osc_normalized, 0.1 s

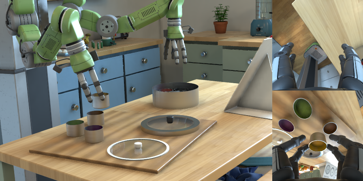R 448 -331 121, 24 17 -96, -60 80 0, 60, tips 18 -38 139, 18 38 139, -18 34 148, -18 -33 148. L 431 360 127, -1 0 -100, 69 -73 -1, 126, tips 18 74 147, 18 -74 147, -18 -74 147, -18 74 147. Base. Camera 1224 -1503 446, -46 86 -22, 89 46 -5

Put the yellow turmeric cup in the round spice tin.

[0.044, 0.142, 0.006, -0.001, 0.004, -0.013, 0.04, 0.000, 0.000, 0.000, 0.000, 0.000, 0.000, 0.000, 0.000, 0.000, 0.000, 0.000, 0.000, 0.000, 0.000, 0.000, 0.000, 0.000, 0.000, -1.00, 0.000, 0.000, 0.000, 0.000, 0.000, 0.000, 0.000, 0.000, 0.000, 0.000, 0.000, 0.000, 0.000, 0.000, 0.000]
